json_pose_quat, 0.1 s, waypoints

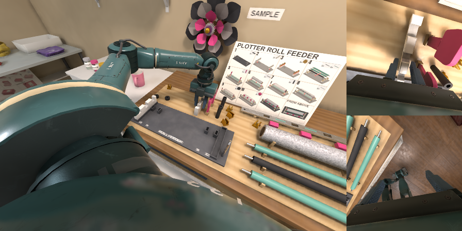R 329 -328 1042, 0 0 -100, -34 -94 0, 110. L 491 342 895, 0 0 -100, 34 -94 0, 32. Base. Head 50 45. Camera 81 62 1296, 45 54 -71, 77 -64 0
{"right": {"position": [0.329, -0.328, 1.042], "rotation": [0.001, -0.985, 0.171, 0.002], "gripper": 0.110}, "left": {"position": [0.491, 0.342, 0.895], "rotation": [0.000, -0.985, -0.173, -0.002], "gripper": 0.032}, "base": [0.000, 0.000, 0.000], "head": [0.873, 0.787]}

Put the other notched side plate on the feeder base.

{"right": {"position": [0.329, -0.327, 1.043]}, "left": {"position": [0.491, 0.342, 0.896], "rotation": [0.001, -0.985, -0.173, 0.000], "gripper": 0.000}, "base": [0.001, 0.000, 0.000], "head": [0.870, 0.785]}
